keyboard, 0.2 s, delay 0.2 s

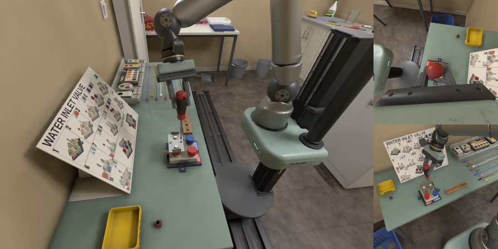R -9 306 438, 19 86 -47, -93 0 -38, 33. Base. Camera 1379, 2 67 74, 100 -3 0

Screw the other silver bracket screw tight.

> x10
